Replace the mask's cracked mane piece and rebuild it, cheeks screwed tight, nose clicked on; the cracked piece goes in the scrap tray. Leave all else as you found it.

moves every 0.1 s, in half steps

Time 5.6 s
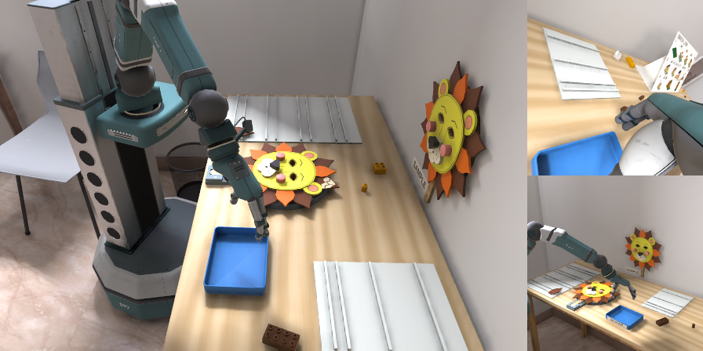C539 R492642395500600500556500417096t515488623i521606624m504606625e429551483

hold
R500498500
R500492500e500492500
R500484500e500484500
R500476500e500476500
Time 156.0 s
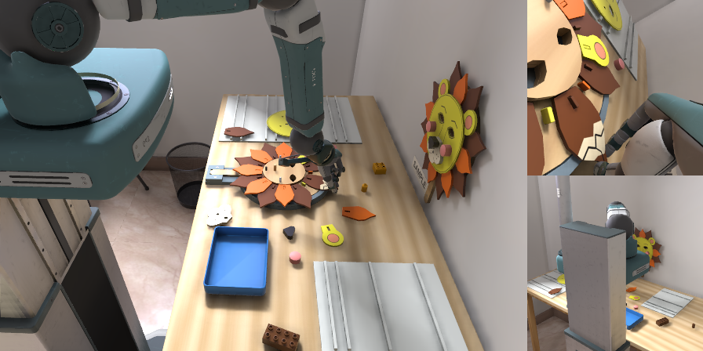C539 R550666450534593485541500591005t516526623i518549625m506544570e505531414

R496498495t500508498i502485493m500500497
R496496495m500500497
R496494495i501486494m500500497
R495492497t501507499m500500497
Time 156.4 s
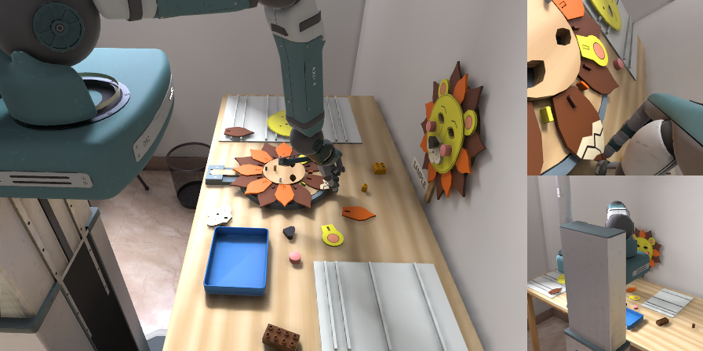C539 R550665449534593485541500591002t515528623i517548624m506544566e505530414

R495488497i503485494m500500497
R493488496t501508499i500494497m500501498
R497488498i501492496
Rt501508498i501495498m500501499
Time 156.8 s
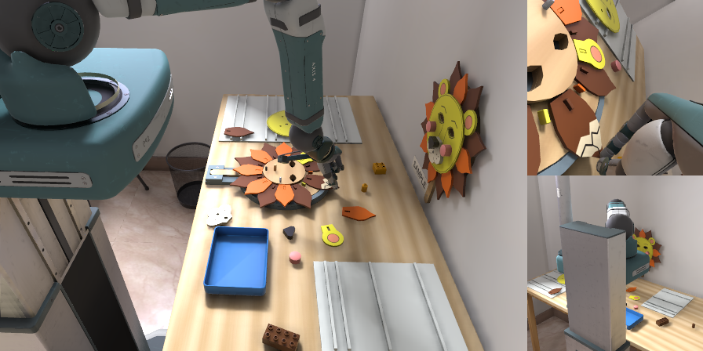C539 R549663449533593485541500591000t515532623i518542622m506544563e505527414

Rt501508498i501495498
hold
hold
R500486500500500500500t501504499i500499499m500500501
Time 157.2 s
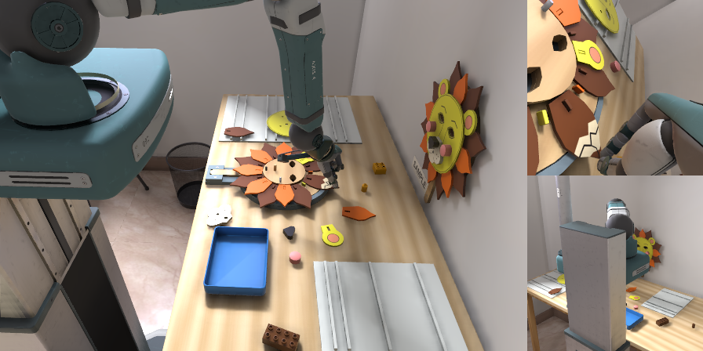C539 R549662449533593485541500591000t515533623i518543623m506545563e505527414

R497474501501502503500t501492501i498517504m500499505
R492476507505508507500t500478502i497532504m500499509
R482488511506512513500t500474501i497544502m500501508
R478494515508516518500m500500506
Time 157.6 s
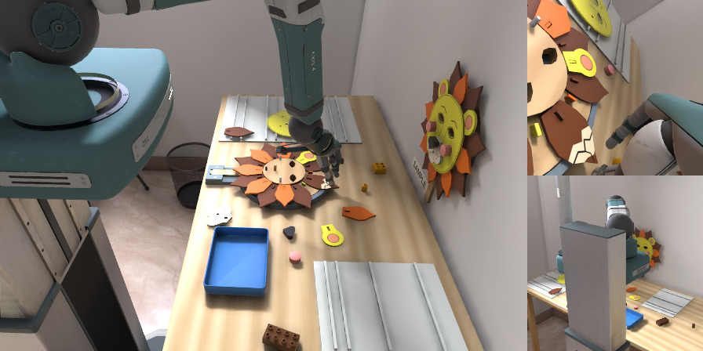C539 R547659450528595486545500589027t515515625i516570627m506544571e504523414

R474498517509520521500m500500502
R474500517510520519500m500499502
R475498516509518517500
R479498513505516515500
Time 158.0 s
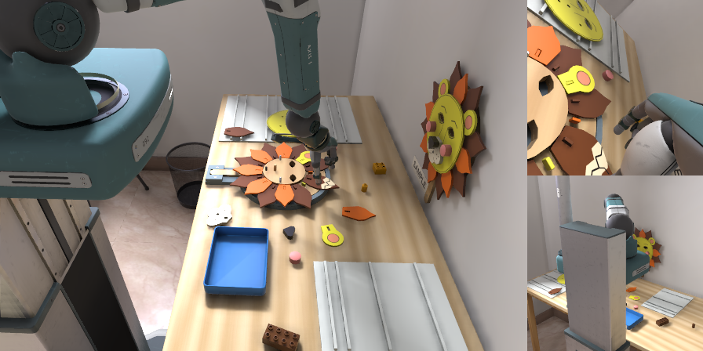C539 R542658454513599489557501582045t515506624i515588625m506544574e502521416

R485500510505512512500
R492500507
hold
hold
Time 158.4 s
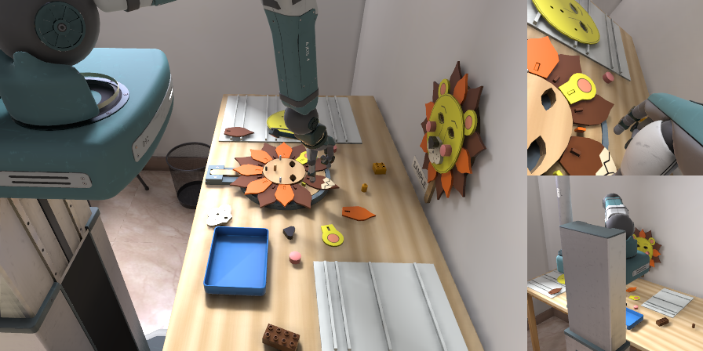C539 R539658455507599490561503579045t515505624i515588625m506544574e502521417

hold
R508500493499494495500t500507500i500495500
R518500489495488488500
R526500483492482482500i500495500
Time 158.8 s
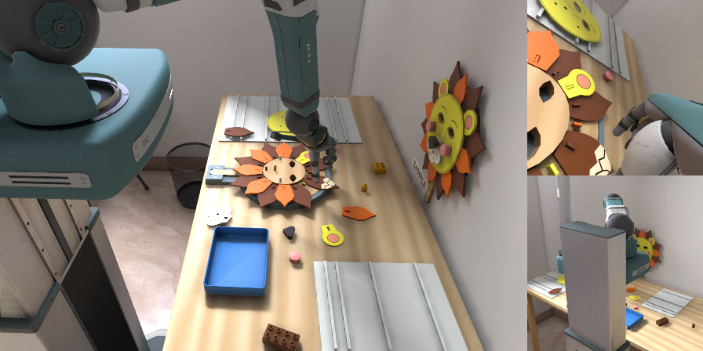C539 R542658454513598489557501582038t515511624i515584625m506544574e502521417

R530500480491478479500t500504500i500495500
R530502480490478478500t500503500i500495500
R527502481490482481500t500503500i500495500
R520510486492486486500t500503500i500495500
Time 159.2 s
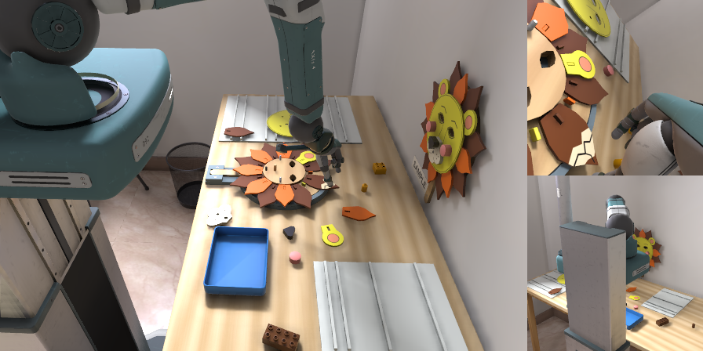C539 R548659450529595486544500590031t515514624i515578625m506544574e504523414

R513516489496492491500t500504500i500495500
R506514494498496496500i500495500
Rt500504500i500495500
Rt500504500i500495500
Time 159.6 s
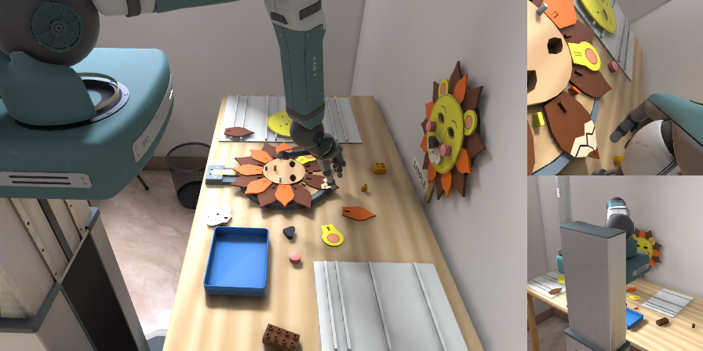C539 R549661449532593485542500591024t515519624i515572625m506544574e505525414

Rt500504500i500495500
Rt500504500i500495500
Rt500504500i500495500
Rt500504500i500495500
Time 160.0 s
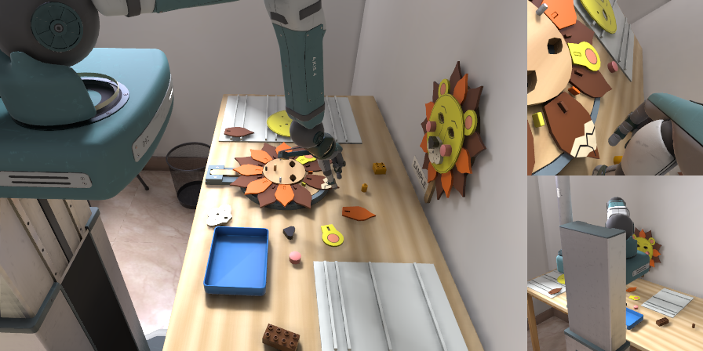C539 R549661449532593485542500591017t515523624i515566625m506544574e505525414

Rt500504500i500495500
Rt500504500i500495500
Rt500504500i500495500
Rt500504500i500495500
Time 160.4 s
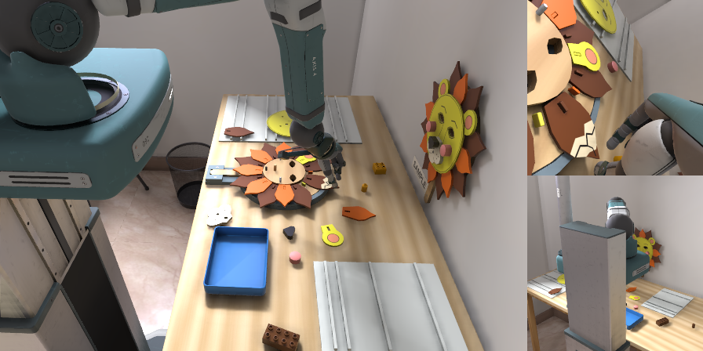C539 R549661449532593485542500591009t515528624i515561626m506544574e505525414

Rt500504500i501495500
Rt500504500i501494500
Rt500504500i501494500
Rt500504500i501494500
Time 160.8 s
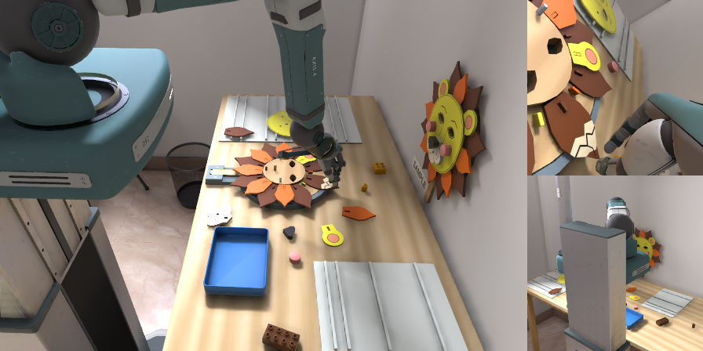C539 R549661449532593485542500591002t515532624i516554626m506544574e505525414

Rt500505500
Rt500505500
Rt500505500
Rt500505500
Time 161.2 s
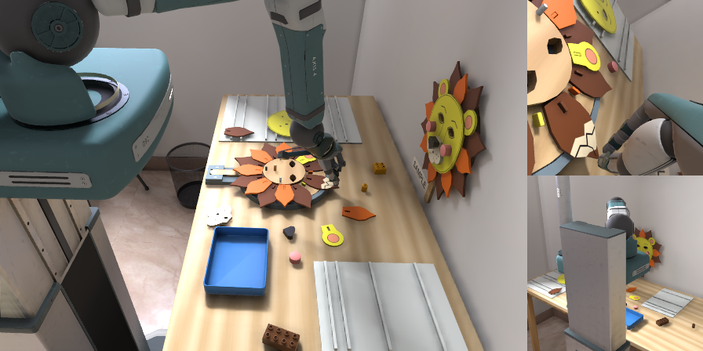C539 R549661449532593485542500591000t515538624i517551626m506544574e505525414

Rt500505500
Rt500505500
Rt500504498i500495498
Rt500504498m500500498
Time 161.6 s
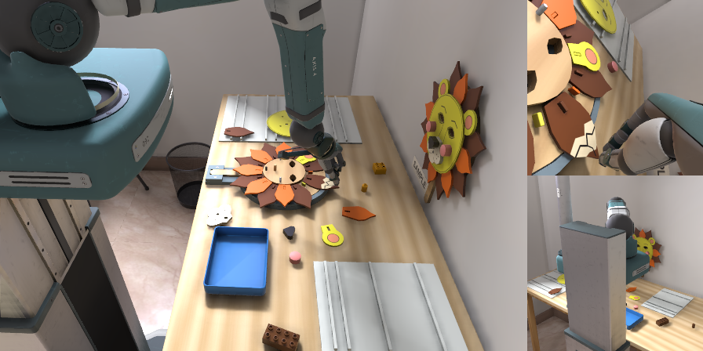C539 R549661449532593485542500591000t515540625i517551626m506544574e505525414

Rm500500497
R501508498502502501500m500500497
R501518498502504501500m500500497
R501520498m500500497
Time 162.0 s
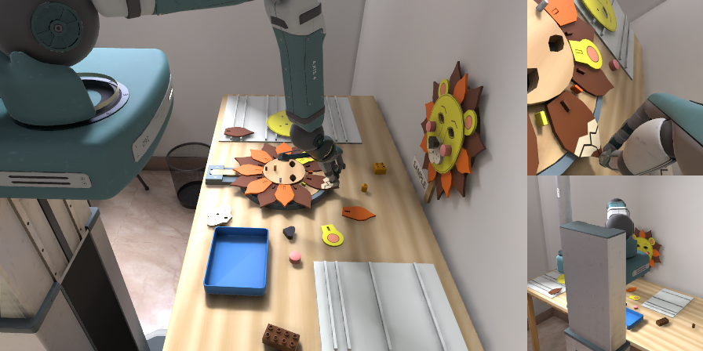C539 R550663449531594485543500590000t515540624i517551625m506544570e505527414

R501516498
R500510500
R500508500i501496499
R500508500
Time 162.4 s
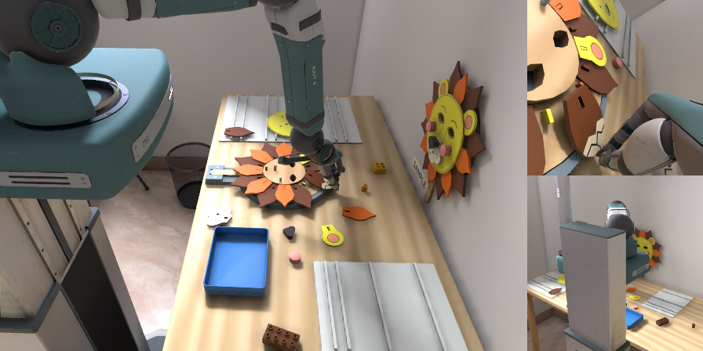C539 R550665449531594485543500590000t515540624i517551626m506544568e505530414

R500506500
R498504499
R498502496t500503499
R498500496
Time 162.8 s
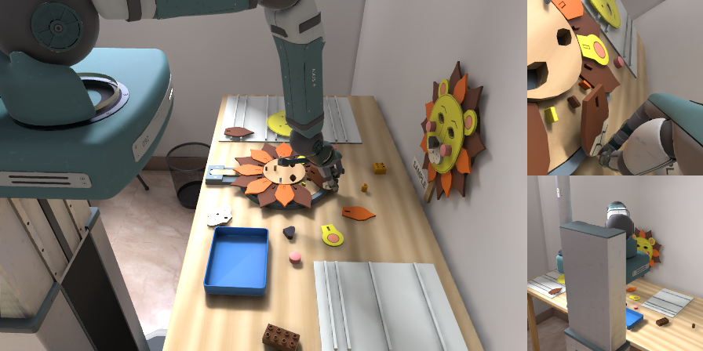C539 R549666448531594485543500590000t515540624i517551626m506544568e505531414

R499498495
R499498495i500497499
R498500496
R498498496
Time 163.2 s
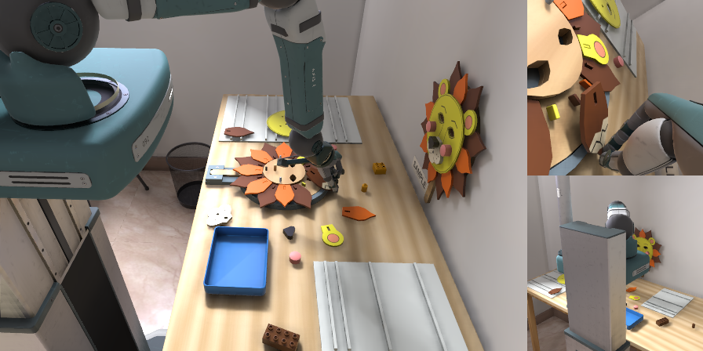C539 R549666448531594485544500590000t515539624i517551625m506544568e506530413

R498496499i501497499
R500492500
R500490500
R500486500
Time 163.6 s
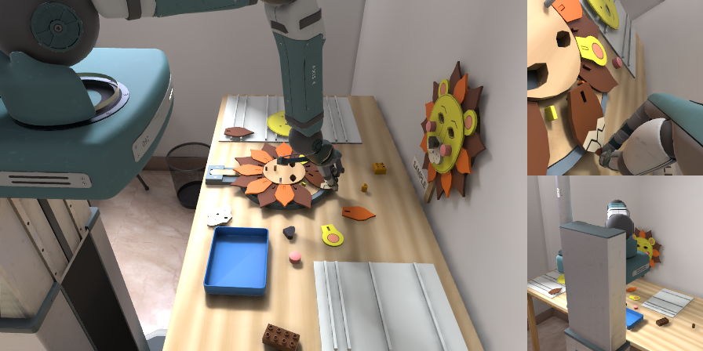C539 R549664447531594485544500590000t515540624i517551625m506544568e506529413

R500486500
R500490500
hold
hold
hold
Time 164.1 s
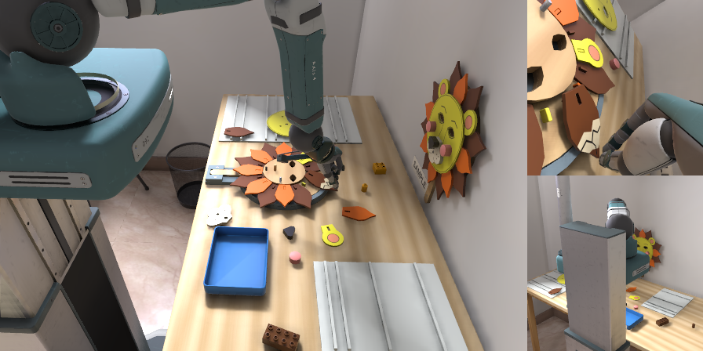C539 R549663448531594485544500590000t515540624i517551625m506544568e506527413

R500486500501502503500t500500499i500500499
R497474501501504503500t500487501i498514502m500500502
R492474507505508507500t500471501i498532502m500500505
R484486512506512513500t500467500i498536500m500500506
